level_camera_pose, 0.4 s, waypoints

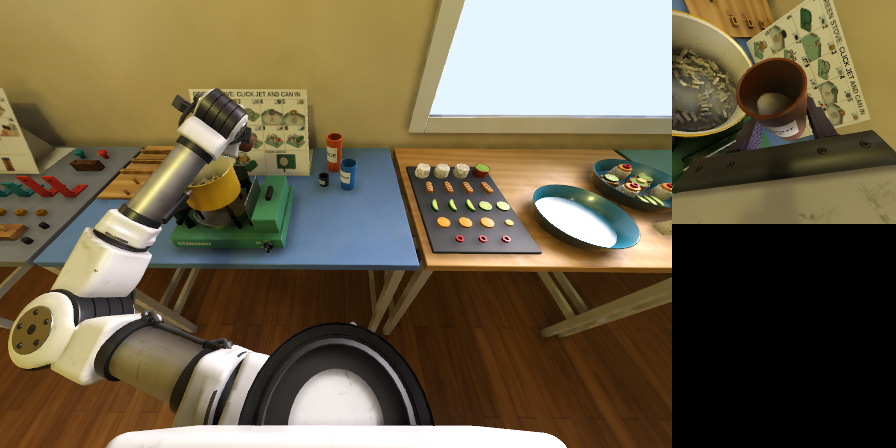R -269 302 548, -35 58 74, 19 -73 66, 55. Base. Head 0 50. Camera 566, 0 77 64, 100 0 0
R433576387465558574519427566055 B500500500 E500500

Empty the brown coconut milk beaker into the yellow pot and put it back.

R431574385475549584505414551049
